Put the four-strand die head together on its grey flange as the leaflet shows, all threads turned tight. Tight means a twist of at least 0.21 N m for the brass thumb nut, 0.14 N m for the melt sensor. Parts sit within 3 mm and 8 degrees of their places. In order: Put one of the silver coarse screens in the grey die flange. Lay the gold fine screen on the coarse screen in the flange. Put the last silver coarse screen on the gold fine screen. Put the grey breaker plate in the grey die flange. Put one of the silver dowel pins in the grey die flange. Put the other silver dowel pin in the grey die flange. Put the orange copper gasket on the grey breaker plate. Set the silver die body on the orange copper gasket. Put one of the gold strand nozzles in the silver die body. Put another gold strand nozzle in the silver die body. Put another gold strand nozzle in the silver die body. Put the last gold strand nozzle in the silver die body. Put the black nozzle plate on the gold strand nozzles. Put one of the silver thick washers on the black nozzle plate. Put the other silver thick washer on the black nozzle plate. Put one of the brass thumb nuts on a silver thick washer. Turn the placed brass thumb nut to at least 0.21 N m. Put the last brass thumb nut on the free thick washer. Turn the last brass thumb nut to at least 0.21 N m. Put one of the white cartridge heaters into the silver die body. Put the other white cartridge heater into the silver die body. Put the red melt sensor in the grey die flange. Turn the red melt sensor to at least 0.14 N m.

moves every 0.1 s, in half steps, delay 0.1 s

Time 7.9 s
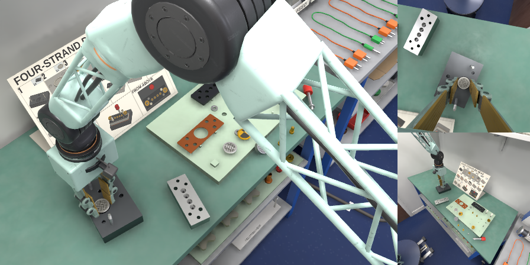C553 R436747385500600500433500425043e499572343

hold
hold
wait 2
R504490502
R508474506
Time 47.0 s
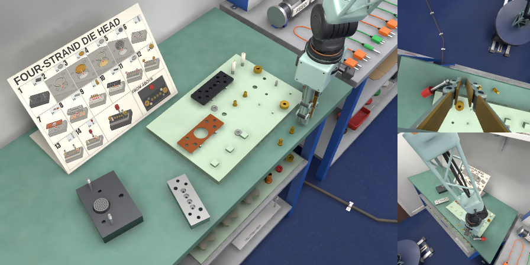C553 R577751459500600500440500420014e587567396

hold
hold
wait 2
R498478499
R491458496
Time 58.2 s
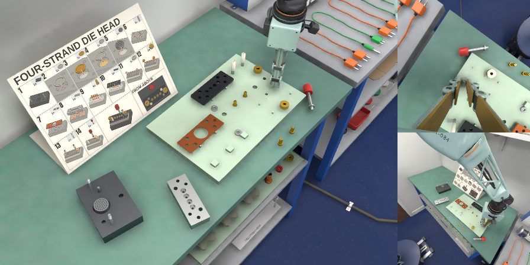C553 R559749493500600500471500404020e578585407

hold
hold
hold
hold
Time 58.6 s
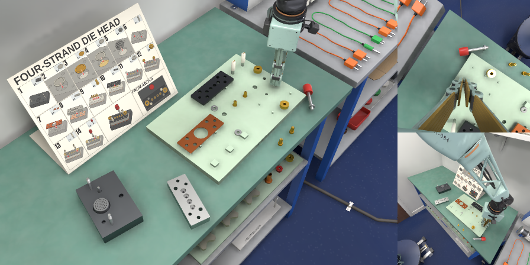C553 R559749493500600500471500404006e578585408

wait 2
R500480500
R497462497
R483454484
R467466467
R446478446
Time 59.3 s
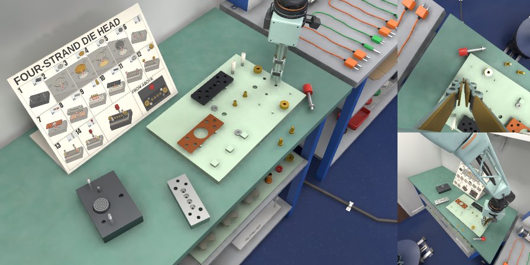C553 R558743492500600500471500404006e578581405

R427486429
R418492420
R417492418
R419492418
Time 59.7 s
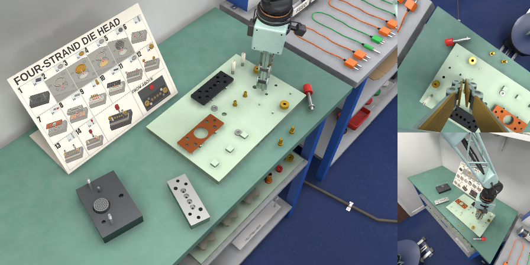C553 R544740479500600501471501404006e569573397

R417492418
R417492418
R417492418
R417494418
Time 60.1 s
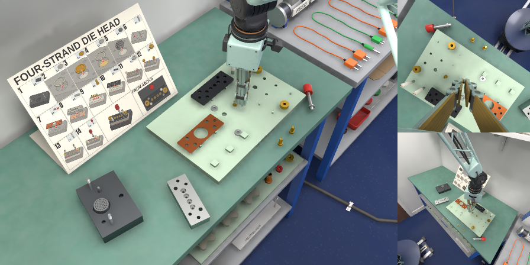C553 R527738462501600501471501404006e558566387

R417494418
R417492418
R416492419
R418494420
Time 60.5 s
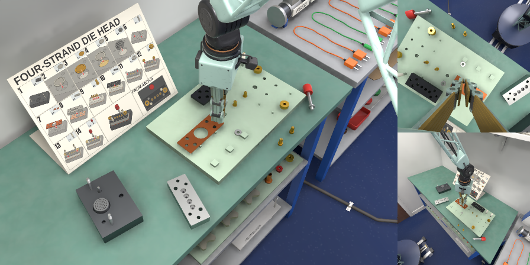C553 R510736445501600501471502404006e547562378

R417494418
R417494418
R417492418
R416492419
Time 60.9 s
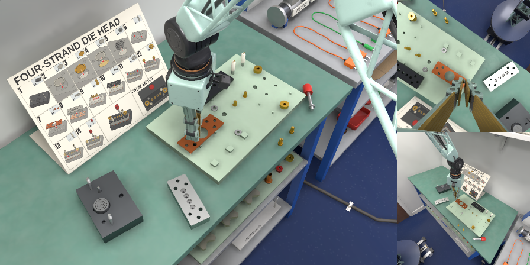C553 R493735428501600501471501404006e536559367

R417494418
R417494418
R417492418
R416492419
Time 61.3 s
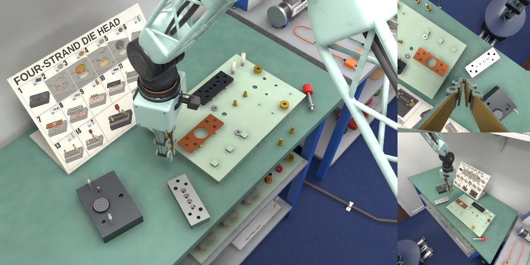C553 R475734411501600501471501404006e526557357

R416494419
R417494418
R417492418
R416494419
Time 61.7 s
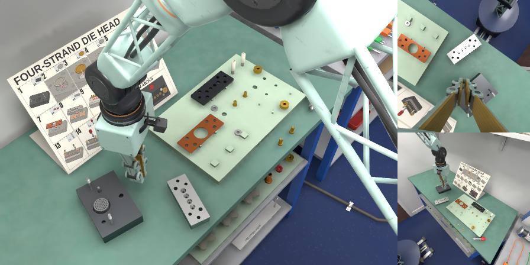C553 R458732394501600501471501404006e516557346

R417498422
R430512432
R447526447
R470536471
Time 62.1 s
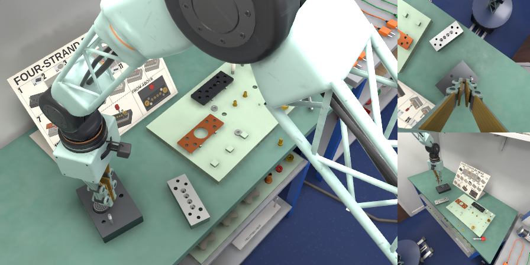C553 R442732378502600501471501404006e507559336

R488536488
R500526500
R503518503
R501510503
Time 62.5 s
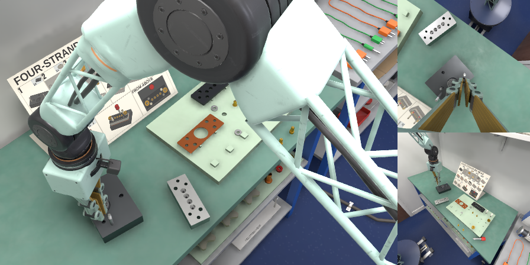C553 R438739374501600500471500404006e502563335

R500506500
hold
hold
hold
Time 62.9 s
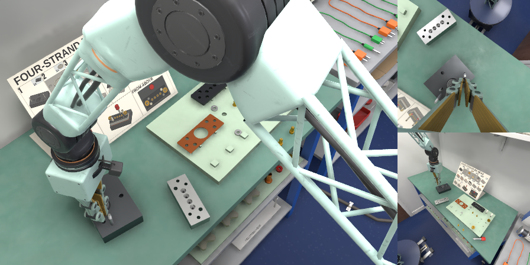C553 R438740374500600500471500404006e502564336

R500508500
R500518500
R500520500
R500514500
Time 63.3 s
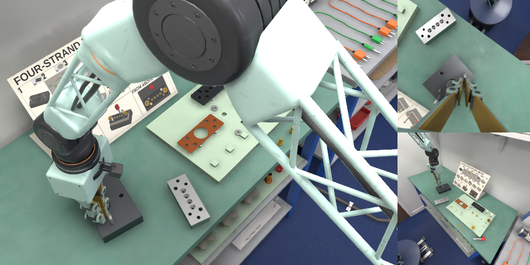C553 R438743374500600500471500404006e501565336

R500510500
R500512500
R500510500
R500506500
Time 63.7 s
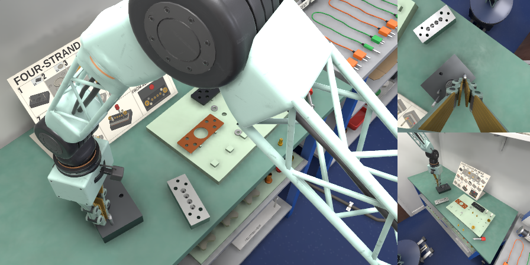C553 R438745374500600500471500404006e500567337

R500504500
hold
hold
R500500500500500500510
hold
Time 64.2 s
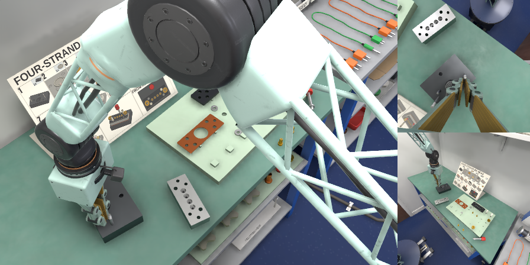C553 R438745374500600500471500404006e499567337

hold
hold
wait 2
R500478500
R502456501
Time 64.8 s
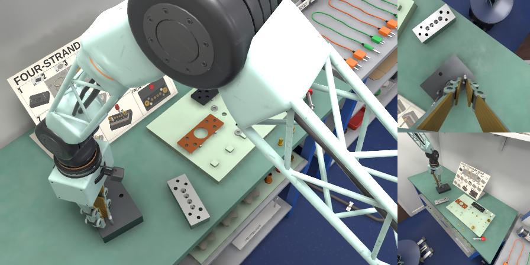C553 R438746374500600500471500404017e499567337

R506434505
R511432514500496500500
R532444537500486500500
R550462558500474500540
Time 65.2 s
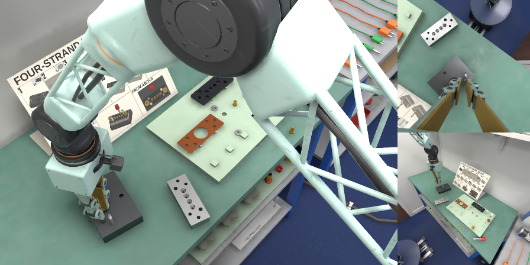C553 R439734375500600500472500404017e505560335

R567486575498466499540
R572500582499462497540
R575510585501460498540
R575514585501460498530
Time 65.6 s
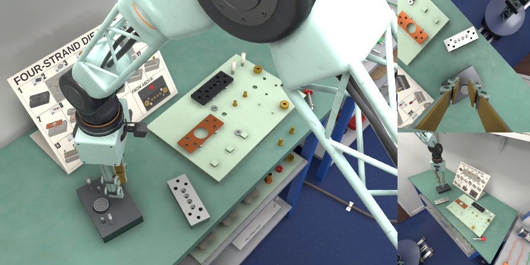C553 R451729389499600500494500400037e514556342

R576516584501460498500
R573516584503460499500
R573514584503460499500
R575514585503462499500
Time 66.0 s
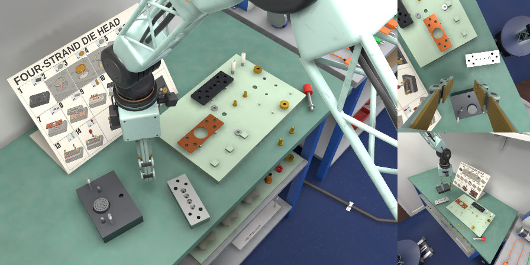C553 R467733407499600499523499403067e522558354

R575516585503462497500
R576516584503462497500
R574514583503460499500
R572514584503462499500
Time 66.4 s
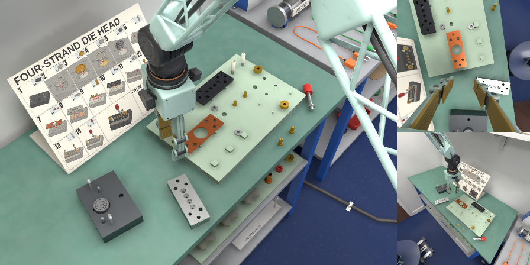C553 R482736424499600499549499413067e531561366

R568518578503464499500
R559522567503468497500
R542522548503480497500
R524520529503490497500
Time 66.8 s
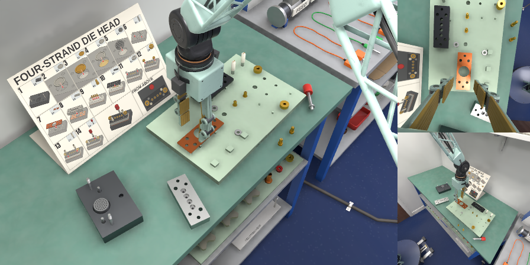C553 R496739440499600499570499429067e539565376

R512518512503496499500
R506514505
R502508501
R500504500503500499500
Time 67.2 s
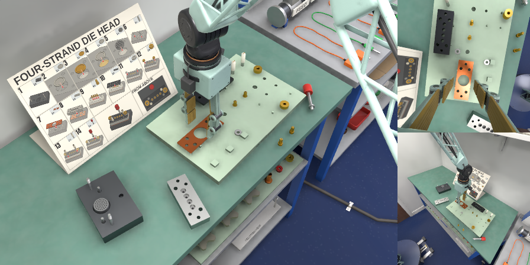C553 R500743444500600499574500433067e541568380

R500502500
hold
hold
R499514502
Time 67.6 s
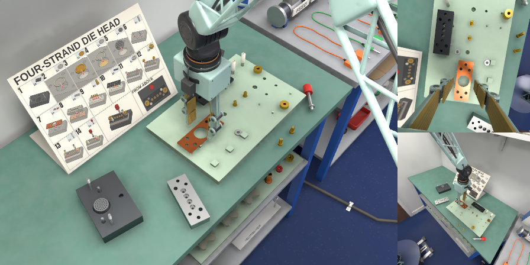C553 R500743444500600500574500433067e540568380

R499528502
R500532500
R500520500
R500510500
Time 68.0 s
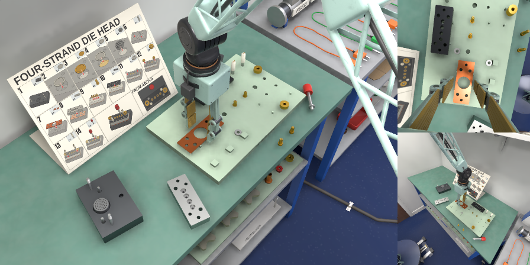C553 R500748444500600500574500433067e539571382

R500508500
hold
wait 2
R500500500500500500460
R500500500500500500460
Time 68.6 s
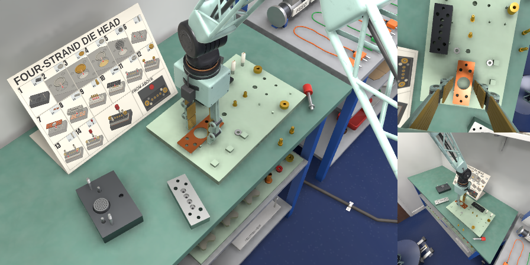C553 R500749444500600500574500433067e539572382

R500500500500500500460
R500500500500500500460
R500500500500500500490
R500500500500500500490
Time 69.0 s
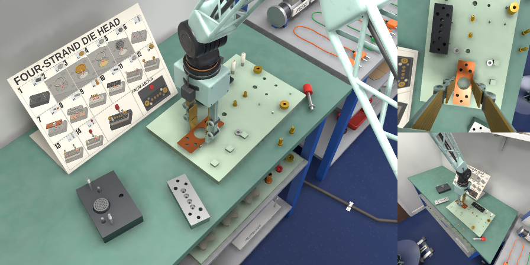C553 R500749444500600500574500433053e539572382

R500500500500500500490
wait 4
R496482498
R494464495500502500500
R480452482500512500500
R467460467500526500500
R458470458498534499500
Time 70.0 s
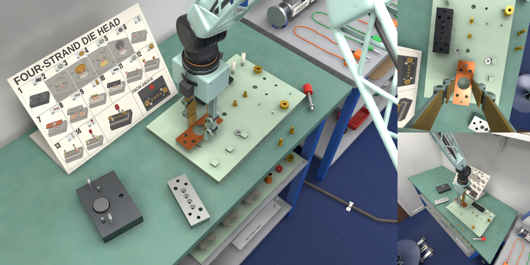C553 R498744443500600500572501430053e539568379

R454480457498536499500
R453486459498538499500
R453488459500538500500
R456488458499538502500
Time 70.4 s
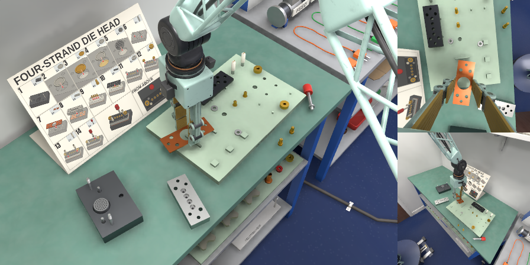C553 R489739434501600500551500414053e534565372

R456490458499538502500
R454490457499538502500
R454490457497538501500
R456490458497536501500
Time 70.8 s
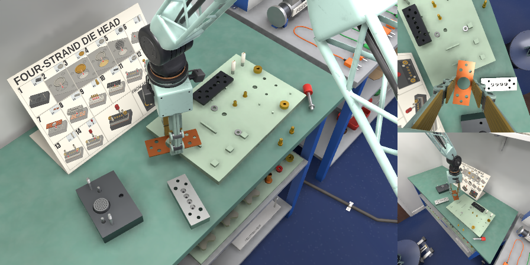C553 R480737425500600501525501403053e529563366

R456490458497538501500
R454490457499538502500
R454490457500538500500
R456488458500536500500
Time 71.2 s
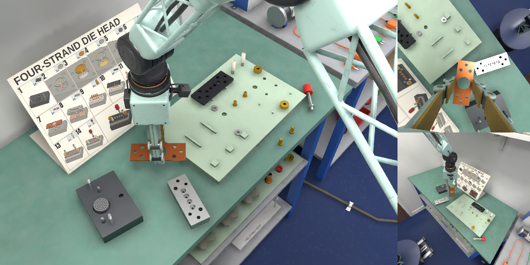C553 R470735417500600500498500400053e524561360

R456488458499538502500
R454488457499538502500
R453490459499538502500
R455490459497536501500
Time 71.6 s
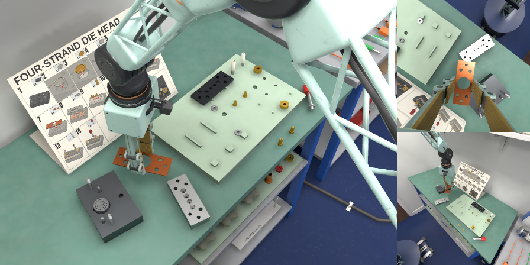C553 R461733408500600501470501405053e519560353

R455490459497538501500
R454490457499538502500
R454490457499538502500
R456490458499536502500
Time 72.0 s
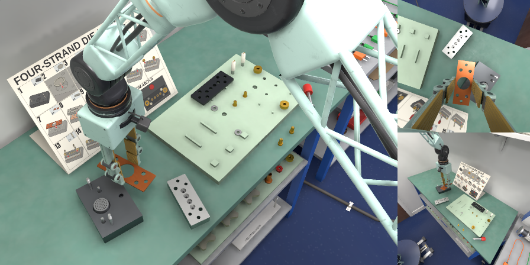C553 R452731399500600500445501416053e514560348

R456490458499536502500
R456494458499538502500
R457498460500536500500
R464506468497526501500
